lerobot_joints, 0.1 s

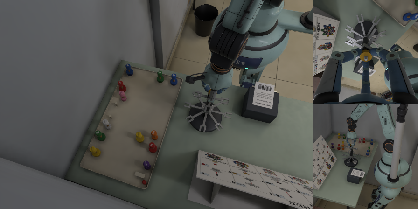R joints 14 13 126 2 36 163, 362 -94 997, 0 0 -100, -100 -2 0, 23, tips 0 -19 146, 17 10 147, -17 10 146. Torso joints 313. Base. Camera 775 -110 1677, -41 -20 -89, -32 94 -7
{"j1.pos": 14.3, "j2.pos": 13.3, "j3.pos": 126.0, "j4.pos": 1.9, "j5.pos": 36.2, "j6.pos": 163.0, "grip.pos": 16, "thumb_x.pos": 0.0, "thumb_y.pos": -19.2, "thumb_z.pos": 145.9, "index_x.pos": 17.2, "index_y.pos": 10.1, "index_z.pos": 146.5, "middle_x.pos": -17.0, "middle_y.pos": 10.5, "middle_z.pos": 146.2, "t1.pos": 312.9, "forward.pos": 0.0, "left.pos": 0.0, "turn_left.pos": 0.0}

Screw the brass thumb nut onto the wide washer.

{"j1.pos": 14.2, "j2.pos": 13.6, "j3.pos": 126.0, "j4.pos": 1.9, "j5.pos": 36.0, "j6.pos": 163.3, "grip.pos": 16, "thumb_x.pos": 0.0, "thumb_y.pos": -20.8, "thumb_z.pos": 146.0, "index_x.pos": 17.8, "index_y.pos": 10.6, "index_z.pos": 146.5, "middle_x.pos": -17.9, "middle_y.pos": 11.1, "middle_z.pos": 146.7, "t1.pos": 312.8, "forward.pos": 0.0, "left.pos": 0.0, "turn_left.pos": 0.0}
